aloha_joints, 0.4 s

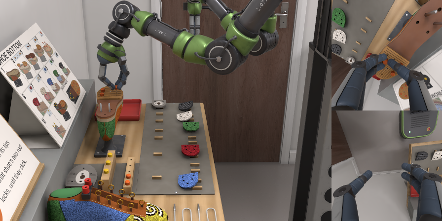R joints 41 -5 133 -30 -98 -142, 303 -490 244, 0 0 -100, 3 100 0, 65, tips 0 -41 146, 12 40 146, -12 40 146. L joints -30 26 84 -27 -87 -122, 592 -45 195, -5 -13 -99, 87 48 -10, 3, tips 0 10 145, 12 -8 147, -12 -11 147. Torso joints 780. Base. Camera 424 1307 710, 0 -91 -41, -100 0 -1
[-0.532, 0.447, 1.463, -0.464, -1.519, -2.131, 0.02, 0.000, 0.010, 0.145, 0.012, -0.008, 0.147, -0.012, -0.011, 0.147, 0.723, -0.096, 2.317, -0.524, -1.705, -2.472, 0.51, 0.000, -0.041, 0.146, 0.012, 0.040, 0.146, -0.012, 0.040, 0.146, 0.780, 0.000, 0.000, 0.000]

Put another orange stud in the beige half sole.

[-0.532, 0.442, 1.450, -0.463, -1.502, -2.123, 0.00, 0.000, 0.006, 0.144, 0.012, -0.005, 0.146, -0.012, -0.008, 0.146, 0.723, -0.096, 2.317, -0.524, -1.705, -2.472, 0.51, 0.000, -0.041, 0.146, 0.012, 0.040, 0.146, -0.012, 0.041, 0.146, 0.780, 0.000, 0.000, 0.000]
